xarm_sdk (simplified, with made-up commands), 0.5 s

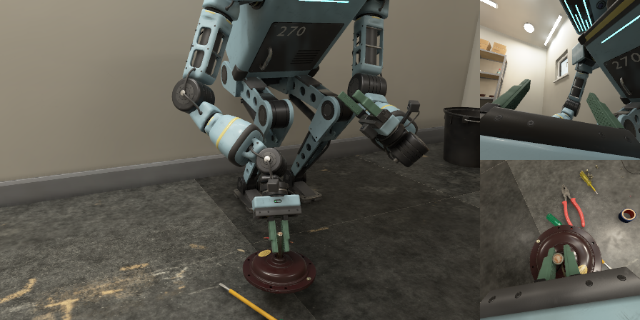R 546 -291 150, 56 -16 -81, -28 -96 0, 16. L 466 -58 482, -38 -67 64, -92 36 -16, 110. Camera 1212 -684 624, -87 38 -32, 40 92 0
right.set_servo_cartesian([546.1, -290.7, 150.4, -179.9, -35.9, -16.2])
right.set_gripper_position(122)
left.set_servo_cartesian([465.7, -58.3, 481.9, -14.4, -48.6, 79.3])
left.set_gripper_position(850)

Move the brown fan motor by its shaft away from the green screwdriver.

right.set_servo_cartesian([515.7, -338.2, 158.4, -180.0, -36.0, -21.3])
right.set_gripper_position(10)
left.set_servo_cartesian([465.3, -57.8, 482.2, -14.5, -48.6, 79.4])
